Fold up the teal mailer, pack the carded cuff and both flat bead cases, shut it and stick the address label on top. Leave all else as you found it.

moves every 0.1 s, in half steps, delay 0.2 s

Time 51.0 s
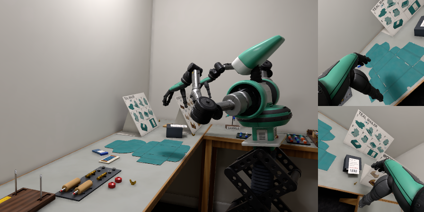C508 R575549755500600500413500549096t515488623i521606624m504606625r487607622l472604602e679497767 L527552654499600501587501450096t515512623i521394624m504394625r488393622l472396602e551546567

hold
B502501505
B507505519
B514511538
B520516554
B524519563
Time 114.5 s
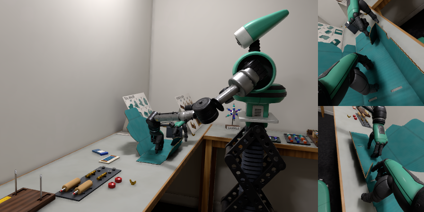C508 R538611689508597476416494446047t515504624i514588623m506544575r490540566l479539560e620546762 L505617660499600502474502403050t514486625i524420625m506421625r490460566l478461559e555549581

R504512574519504526500t500509488i500497494 Lt506497500m501499500
R521512575525504527500t500503495i500497499
R530508570524502524500t500503499 Lt506496500
R515506559516494514500t500502499i500497499m501500499r500500499l500500499
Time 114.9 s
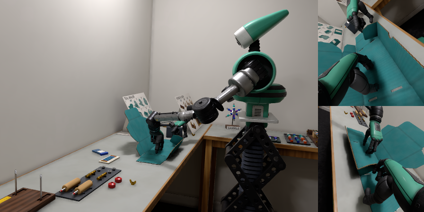C508 R537612702493599486417486446028t516518607i516577608m506544575r490540566l479539560e629541767 L505617660499600502474501403050t514486625i524421625m506421625r490460566l478461559e555549582

R490506552504488500500t500501500i500499500r499500500l501500500
R466506551498484490500r499500500
R458506549495482487500r500500501
R458504545493480486500r501500500
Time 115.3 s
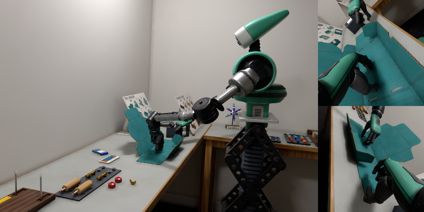C508 R539613715486599494421485441025t516520606i516574608m507544574r490540566l479539560e630535770 L505617660499600502474502403050t514486624i524420625m507420625r490460566l478461559e555549582

R462504542490478487500
R464504536490480489500 Lm499500500
R469504530493484490500
R479502517496492494500e475504493
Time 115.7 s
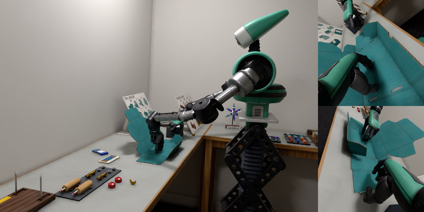C508 R532614724496599487429488431025t516519607i516574608m507544574r490540566l479539560e622537768 L505617660499600502474502403051t514486624i524420625m507420625r490460566l478461559e555549581

hold
R497502501501500498500 Lm500501500
hold
hold
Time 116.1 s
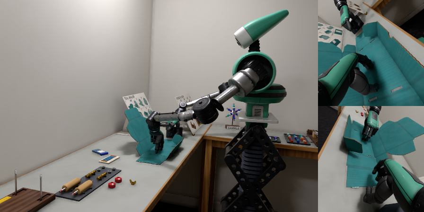C508 R529614727500599485432489428025t516519607i516574608m507544574r490540566l479539560e619537767 L505617660499600502474502403051t514486624i524420625m506420625r490460566l478461559e555549581

Li500504500
Lm501500500
R496510500
R496526500 Lt506495500
R496538500
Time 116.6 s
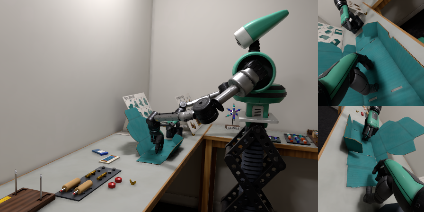C508 R529615727500599485432489428025t516519607i516574608m507544574r490540566l479539560e618538767 L505617660499600502474502403050t514486624i524420625m507421625r490460566l478461559e555549581

R496540500
R496530500
Lt507495500
R496506500
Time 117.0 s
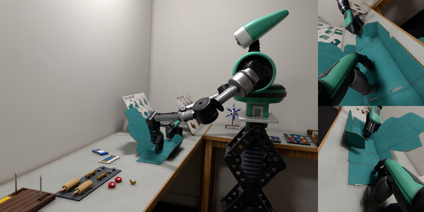C508 R529622727501599485432489428025t516519607i516574608m507544574r490540566l479539560e617541764 L505617660499600502474502403050t515486624i524420625m507421625r490460566l478461559e555549581

hold
R498502499500498500500 Lm499500500
hold
hold
Li499505501
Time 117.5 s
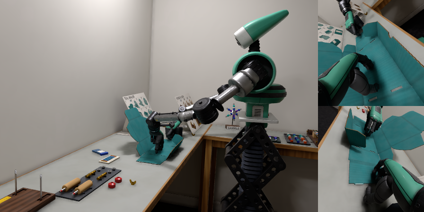C508 R529622727500599485433489427025t516519607i516574608m507544574r490540566l479539560e617542764 L505617660499600502474502403050t515486624i524420625m506421625r490460566l478461559e555549581

R496504500
R496508500
R496512500 Lt507494501i499504500
R496510500
R497510501
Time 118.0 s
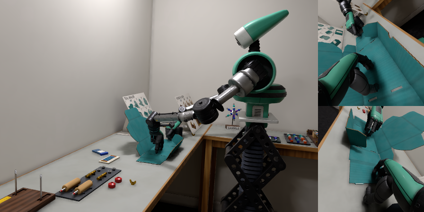C508 R529623727500599485433489427025t516519607i516574608m507544574r490540566l479539560e617542764 L505617660499600503474503403050t515486624i524421626m506421625r490460566l478461559e555549581

hold
R496508498 Li500504499
hold
hold
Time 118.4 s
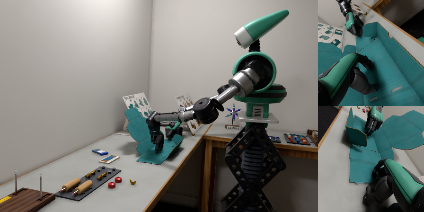C508 R529623727500599485432490427024t517520606i516574608m507544574r490540566l479539560e616542763 L505617660499600502474502403050t514486625i523421626m506421625r490460566l478461559e555549581

R495508496 Lt507495500
R494508489
R492508483t499499501 Li500505500m501500500
R492508483
